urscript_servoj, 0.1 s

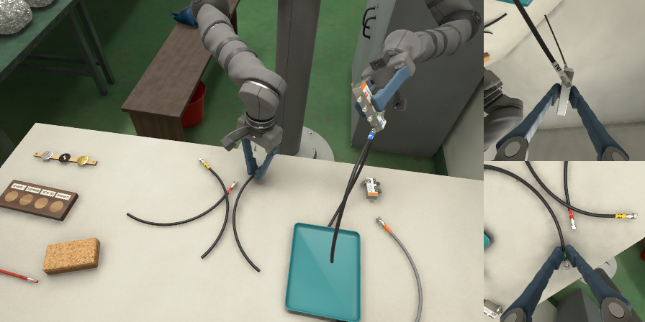R joints 68 1 -62 42 85 -107 -79, 693 -61 32, 8 -5 -100, -52 -86 0, 6. L joints 32 41 -41 110 -15 -29 36, 692 161 282, 93 -35 13, 19 73 66, 16. Camera 1228 13 753, -61 -13 -78, -16 99 -4
servoj([1.1934, 0.0173, -1.0826, 0.7278, 1.4829, -1.8727, -1.3873]) # right
rq_move(243) # right
servoj([0.5619, 0.7098, -0.7139, 1.9192, -0.2702, -0.5095, 0.6275]) # left
rq_move(221) # left

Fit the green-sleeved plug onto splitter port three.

servoj([1.2615, 0.0426, -1.0397, 0.8186, 1.6030, -2.0629, -1.2595]) # right
rq_move(250) # right
servoj([0.5613, 0.7092, -0.7129, 1.9196, -0.2716, -0.5098, 0.6277]) # left
rq_move(255) # left
